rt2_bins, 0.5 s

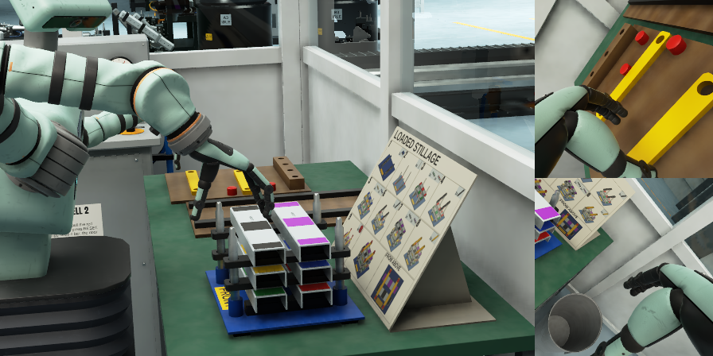R 335 -444 280, -1 0 -100, 100 0 -1, 81, tips 13 -10 103, 18 89 104, 3 90 105. L 368 713 65, 0 8 -100, -100 1 0, 63, tips 13 -1 105, 17 -77 105, 3 -77 105. Base. Camera 197 -1641 648, 15 95 -26, 99 -17 -3

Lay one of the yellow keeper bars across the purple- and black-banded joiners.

0 128 128 128 128 128 128 0 128 128 128 128 128 128 128 128 128 127 130 127 128 128 128 54 128 128 128 128 128 128 128 128 128 128 128 128
